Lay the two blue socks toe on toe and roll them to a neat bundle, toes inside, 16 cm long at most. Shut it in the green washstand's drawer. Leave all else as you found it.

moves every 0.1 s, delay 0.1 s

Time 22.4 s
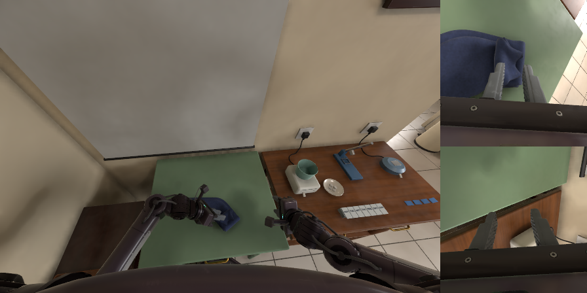C551 R555665305493577564491436576045e624580225 L500679297566575511557461427024e422625224 E500550

L501490485515500511500
L501495487515500511513
L500499489514500511500
L499500489514500511512
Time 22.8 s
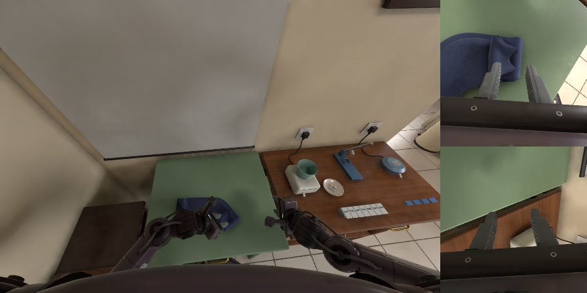C551 R555665305493577564491436576045e624580225 L502675291552580528561488421037e417621210 E500550

L499501490515500511500
L499501490515499511509
L498502490515499511500
L498504490516500511510
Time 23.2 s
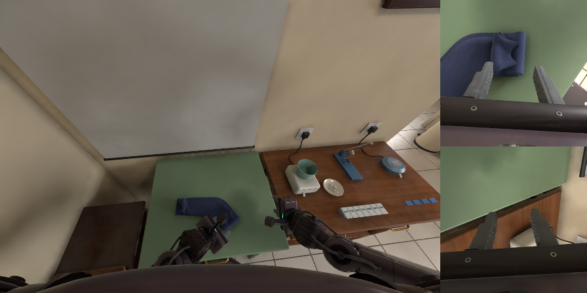C551 R556665305493577564491436576045e624580225 L502676287539580546560515422054e409617208 E500550

L498505491516500512500
L498505492514499511500
L499503495509499507500
hold
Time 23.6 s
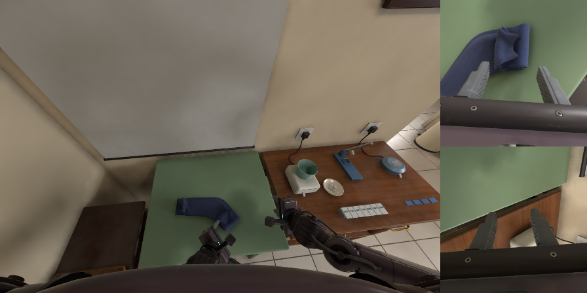C551 R555665305493577564491436576045e624580225 L501678282526574562556540428064e412619209 E500550

hold
hold
L514504509
L528508518
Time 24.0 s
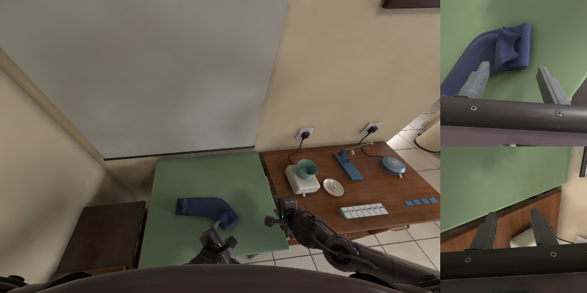C551 R555665305493577564491436576045e624580225 L502678283525574563556542428064e414619208 E500550

L525513519
L513518515
L503521513
L496521511
